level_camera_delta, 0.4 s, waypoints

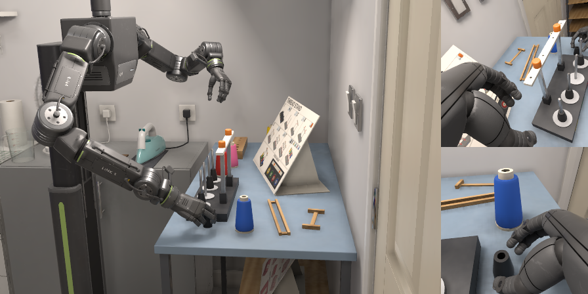R -60 561 1350, 37 74 56, 83 0 -55, 37, tips 13 14 105, 20 64 105, 5 64 105, -8 33 55, -18 33 50. L -28 294 1807, -25 94 -23, -67 0 74, 40, tips 13 -13 104, 20 -66 105, 6 -65 106, -8 -34 55, -18 -32 50. Base. Camera 1449, -1 25 97, 100 3 0

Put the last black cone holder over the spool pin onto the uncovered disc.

R505508507500500500486t500507500i500492500m500492500r500500500l500501499 L500500500500500500499t500499500i500501500r500500499l500500499
